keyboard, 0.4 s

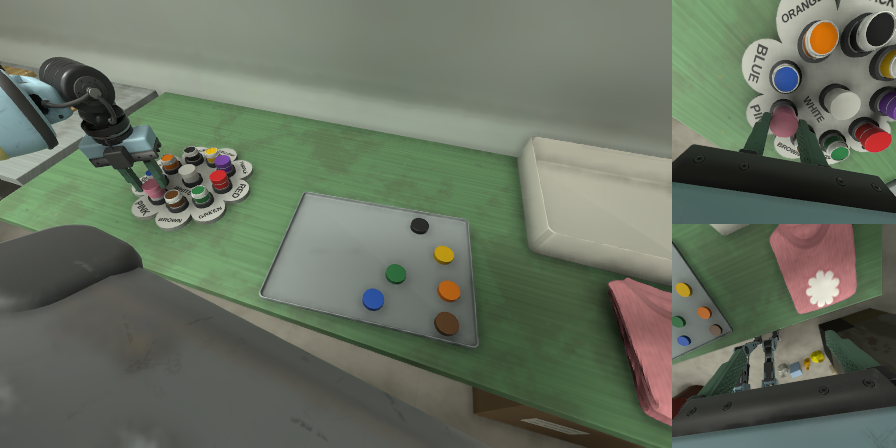R 395 231 55, 0 100 0, 91 0 -42, 110. L -404 406 434, 0 100 0, 97 0 25, 36. Base. Head 25 52. Camera 1315, 0 78 62, 100 0 0

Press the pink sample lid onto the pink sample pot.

L> f4 x8
